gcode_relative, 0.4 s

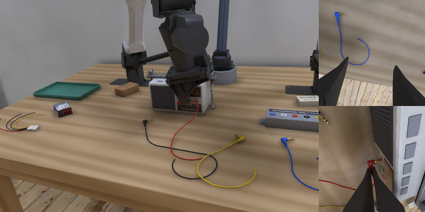R 299 -37 52, -24 20 -95, -97 -5 23, 6. L 399 295 127, 4 1 -100, -5 100 1, 75. Camera 895 183 318, -83 -40 -40, -39 92 -10

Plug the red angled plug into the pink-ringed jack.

T1 G91 G1 X-2.1 Y0.1 Z-0.2 A-0.4 B0.8 C0.0 S0.8
